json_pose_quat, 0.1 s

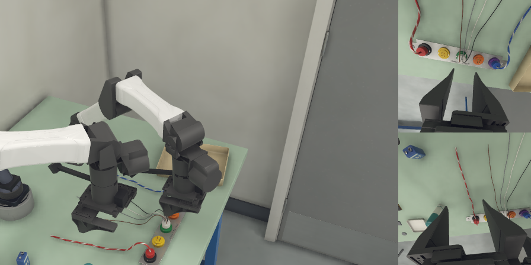R 261 -64 121, -4 1 -100, 4 100 0, 75. L 419 58 84, 5 2 -100, 7 100 3, 44. Camera 654 -707 955, -17 77 -62, 96 26 5
{"right": {"position": [0.261, -0.064, 0.121], "rotation": [0.018, -0.020, -1.000, -0.002], "gripper": 0.075}, "left": {"position": [0.419, 0.058, 0.084], "rotation": [0.026, 0.037, 0.999, 0.013], "gripper": 0.044}}

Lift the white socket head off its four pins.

{"left": {"position": [0.418, 0.057, 0.079], "rotation": [0.022, 0.037, 0.999, 0.014]}}
